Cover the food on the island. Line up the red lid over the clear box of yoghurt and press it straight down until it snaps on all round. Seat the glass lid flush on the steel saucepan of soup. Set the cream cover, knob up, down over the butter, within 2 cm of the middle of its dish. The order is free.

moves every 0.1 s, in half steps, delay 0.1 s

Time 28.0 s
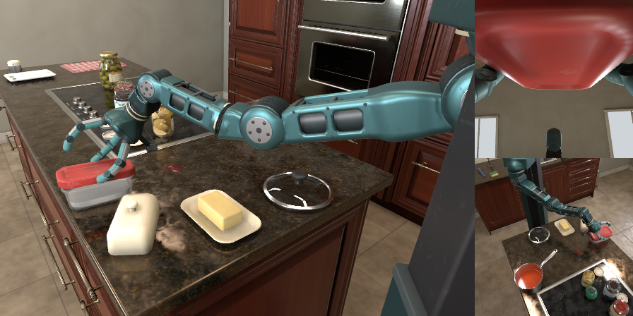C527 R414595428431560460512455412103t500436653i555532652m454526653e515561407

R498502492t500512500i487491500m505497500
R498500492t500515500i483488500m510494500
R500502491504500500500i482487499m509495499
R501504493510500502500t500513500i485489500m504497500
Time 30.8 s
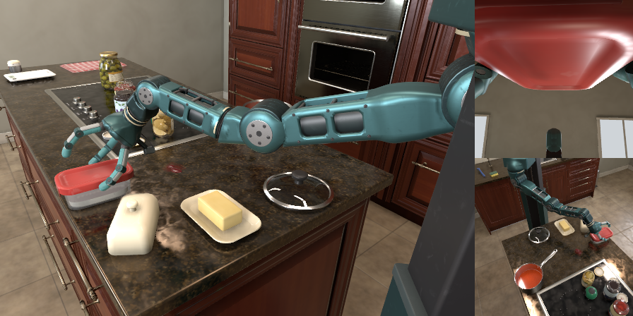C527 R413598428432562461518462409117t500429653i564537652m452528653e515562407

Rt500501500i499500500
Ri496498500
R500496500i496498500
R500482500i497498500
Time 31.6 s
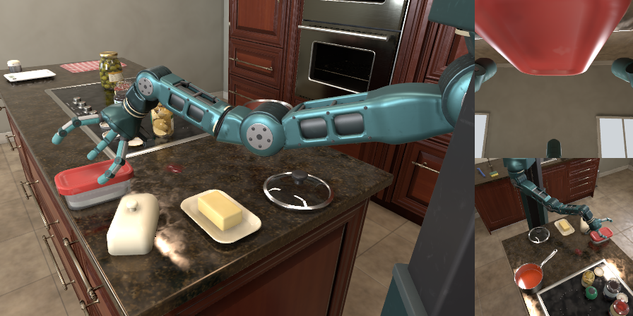C527 R415591424432562461518462409127t500428653i562536652m438536652e515564406

R534498434
R524516454500498500500
R510526479
R501532497
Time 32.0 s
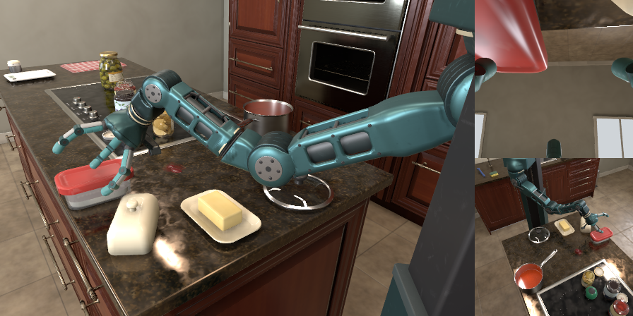C527 R421592413432562461518463409127t500428653i562536652m438536652e519576399

R500530500
R502530499
R501540497t500498500
R499550498
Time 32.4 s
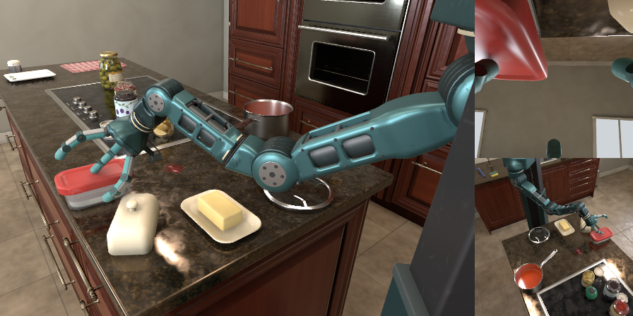C527 R421595414430561462519465408125t500431653i562536652m438536652e521579398

R499556498t500496500
R500554496t500494500
Rt500491499
Rt500490499
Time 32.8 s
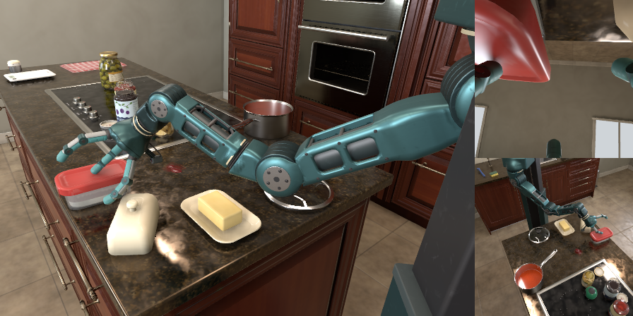C527 R421596414428560465520469407123t500434653i562536652m438536652e522581397

Rt500489499
R498548496t500488499
R498534496t500487499
R498518496t500486499
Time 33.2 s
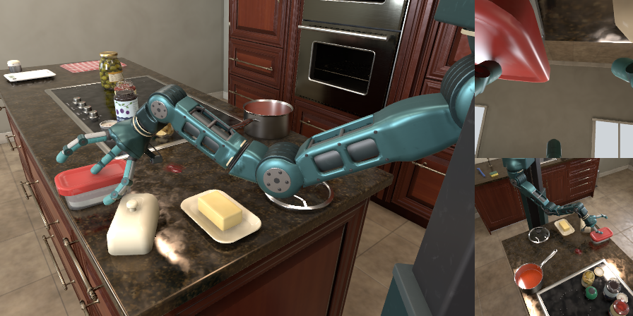C527 R421596414428561465520469407123t500433653i562536652m438536652e522582397

R497500499t500487498
R496482502t500488498
R497472504
R501466502t500498499
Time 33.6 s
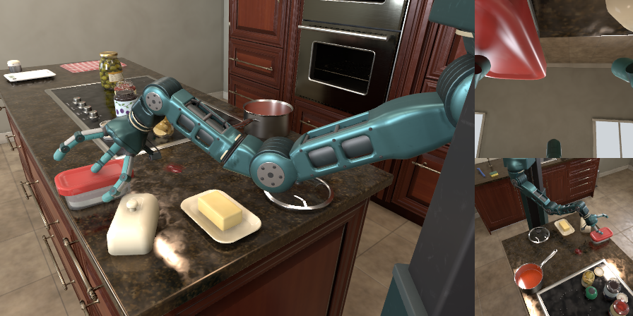C527 R420594413432563462518464408132t500420651i562536652m438536652e520579398

R504476500t500507501
R502488499t500508501
Rt500507501
hold
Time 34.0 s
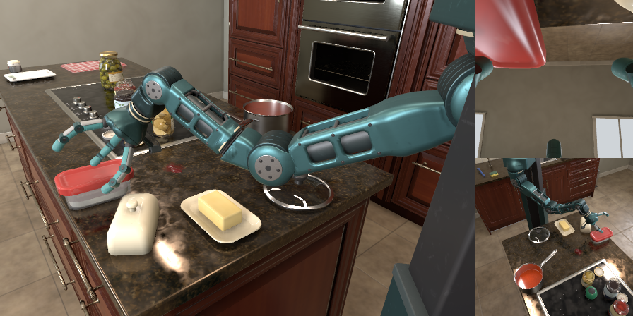C527 R421590413432562461518463409128t500426652i562536652m438536652e519576399

hold
hold
R502496499e500496500
R502486499e500484500
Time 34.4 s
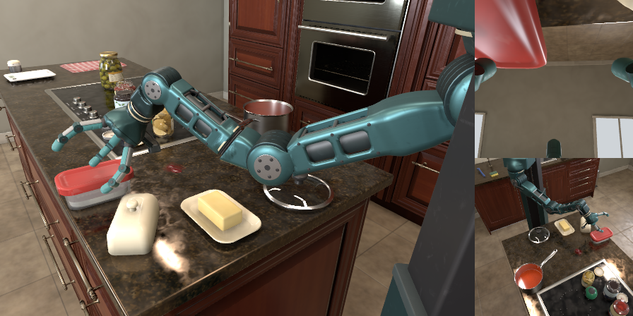C527 R421590413432562461518462409127t500428652i562536652m438536652e519576399

R500470500e500468500
R500454500e500456500
R500444500e498450501
R502446499e498450501
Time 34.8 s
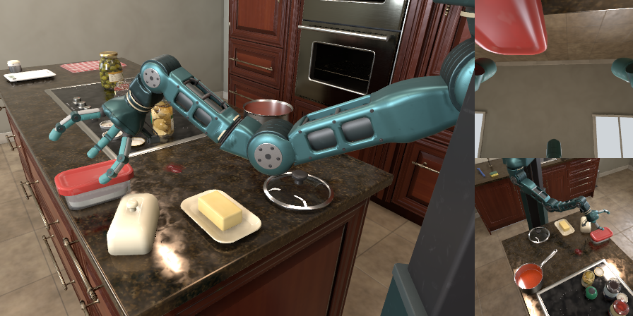C527 R421582413432562461518462409127t500428652i562536652m438536652e519570399

R502452499e500454500
R500454500e500454500
R500456500e500454500
R500456500e500454500
